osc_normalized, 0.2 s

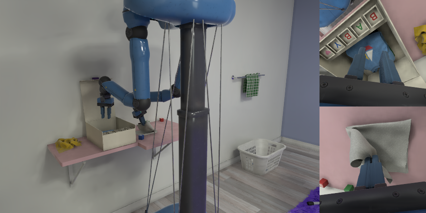R 440 -30 76, 0 -34 -94, -5 94 -34, 2. L 388 287 196, 8 0 -100, 71 70 6, 30. Base. Camera -953 864 556, 78 -59 -21, -60 -80 -1

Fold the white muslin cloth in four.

[0.007, 0.046, -0.050, 0.000, 0.000, 0.000, 0.94, 0.000, 0.000, 0.000, 0.000, 0.000, 0.000, 0.37, 0.000, 0.000, 0.000]
